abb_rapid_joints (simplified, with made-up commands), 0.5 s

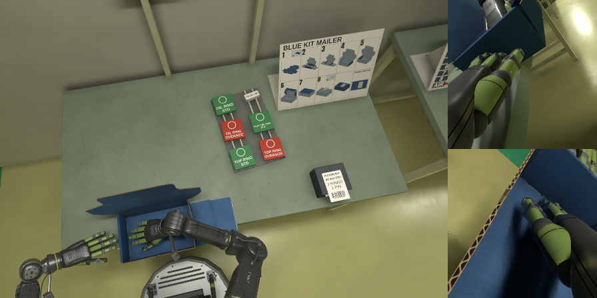R joints 36 28 -49 115 63 -84 -25, 354 -31 789, 0 -8 -100, 3 100 -8, 36, tips 55 104 74, 27 147 92, 3 161 91, -17 149 92, -40 123 85. L joints -5 42 2 111 97 -77 -68, 341 213 780, 7 -37 -93, -17 91 -37, 33, tips 56 -104 75, 27 -143 97, 6 -160 91, -18 -145 98, -40 -123 85. Torso joints 357. Base. Camera 252 -264 1945, 33 -7 -94, -21 -98 0
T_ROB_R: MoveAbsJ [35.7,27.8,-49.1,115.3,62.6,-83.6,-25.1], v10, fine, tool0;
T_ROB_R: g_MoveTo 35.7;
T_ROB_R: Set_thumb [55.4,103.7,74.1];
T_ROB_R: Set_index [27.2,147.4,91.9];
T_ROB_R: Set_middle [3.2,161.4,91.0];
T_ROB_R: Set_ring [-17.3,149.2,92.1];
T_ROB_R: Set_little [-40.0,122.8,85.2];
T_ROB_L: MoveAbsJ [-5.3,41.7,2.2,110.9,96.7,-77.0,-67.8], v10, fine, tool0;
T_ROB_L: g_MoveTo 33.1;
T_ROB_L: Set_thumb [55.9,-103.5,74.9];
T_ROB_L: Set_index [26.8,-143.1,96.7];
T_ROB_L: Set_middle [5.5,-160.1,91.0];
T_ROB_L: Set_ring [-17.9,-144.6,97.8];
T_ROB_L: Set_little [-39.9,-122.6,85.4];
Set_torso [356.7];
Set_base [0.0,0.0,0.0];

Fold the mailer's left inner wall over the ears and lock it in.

T_ROB_R: MoveAbsJ [36.7,27.1,-50.7,114.2,61.6,-85.8,-24.5], v20, fine, tool0;
T_ROB_R: g_MoveTo 18.0;
T_ROB_R: Set_thumb [55.5,103.6,74.1];
T_ROB_R: Set_index [25.9,138.6,101.9];
T_ROB_R: Set_middle [8.2,153.6,100.7];
T_ROB_R: Set_ring [-18.6,140.2,102.3];
T_ROB_R: Set_little [-39.9,122.5,85.1];
T_ROB_L: MoveAbsJ [-0.4,37.3,1.0,110.7,102.3,-76.1,-66.1], v150, fine, tool0;
T_ROB_L: g_MoveTo 30.1;
T_ROB_L: Set_thumb [55.9,-104.3,74.1];
T_ROB_L: Set_index [26.8,-143.2,96.7];
T_ROB_L: Set_middle [4.4,-153.7,101.8];
T_ROB_L: Set_ring [-17.8,-144.2,97.9];
T_ROB_L: Set_little [-39.6,-123.4,84.6];
